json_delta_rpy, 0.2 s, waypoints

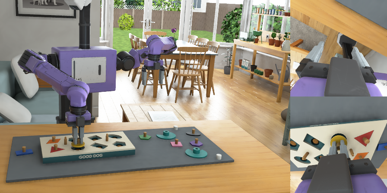R 636 -231 77, 0 0 -100, -7 -100 0, 13. L 350 280 228, 0 0 -100, 0 -100 0, 94. Base. Camera 1970 -671 658, -84 47 -26, 48 88 5

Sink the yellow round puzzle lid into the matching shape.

{"right": {"position": {"x": 0.3, "y": -0.4, "z": -4.6}, "grip": 0.00}, "left": {"position": {"x": -0.1, "y": -0.1, "z": 0.0}}}
